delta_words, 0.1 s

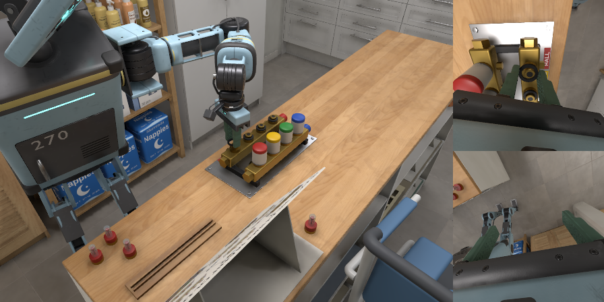R -647 419 371, 0 100 0, -80 0 -59, 110. L -2 656 815, 0 100 0, -54 0 84, 31. Base. Camera 763, -2 65 76, 100 3 0

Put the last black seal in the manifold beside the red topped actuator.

R near 1 tipaway 0 L right 6 down 2 away 9 tipaway 0 close 31 B500500500
